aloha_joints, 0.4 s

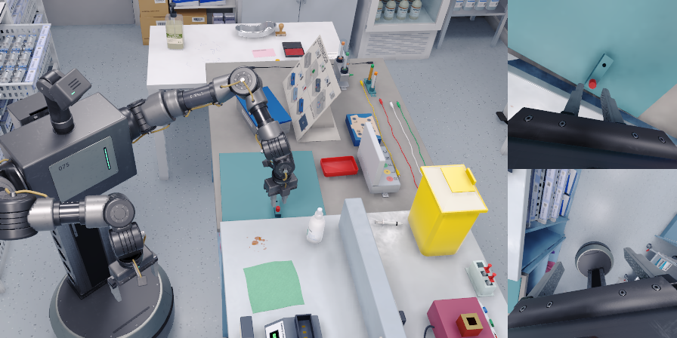R joints 124 8 -113 83 -77 35 162, 555 -100 253, 0 0 -100, 0 -100 0, 110. L joints -52 130 22 92 -52 22 107, 501 524 78, 0 0 -100, 32 95 0, 32. Torso joints 722. Base. Camera 1319 -423 1532, -49 49 -72, 68 74 4
[-0.915, 2.277, 0.387, 1.609, -0.906, 0.387, 1.867, 0.29, 2.161, 0.141, -1.965, 1.449, -1.352, 0.615, 2.830, 1.00, 0.722, 0.000, 0.000, 0.000]

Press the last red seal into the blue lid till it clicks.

[-0.996, 2.272, 0.397, 1.594, -0.851, 0.345, 1.875, 0.29, 2.161, 0.143, -1.963, 1.452, -1.352, 0.614, 2.832, 1.00, 0.722, 0.000, 0.000, 0.000]
